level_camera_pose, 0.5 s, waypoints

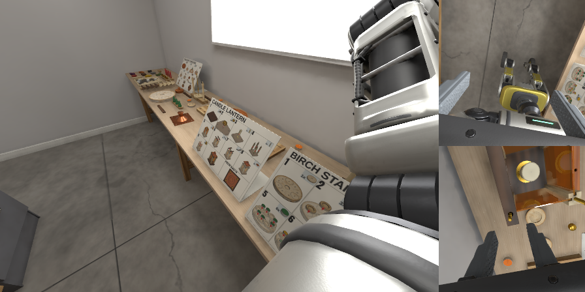R 538 289 381, 0 100 1, -82 0 -57, 40. L -277 -43 45, 0 100 0, 82 0 57, 110. Base. Head -35 40. Camera 1372, 0 64 77, 100 0 0
R635572345500600501418500443040 L431489261500600500582500557110 B500500500 E500500

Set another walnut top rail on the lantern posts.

R634572345500600500418500443040 L431489262500600500582500557110 B634500501
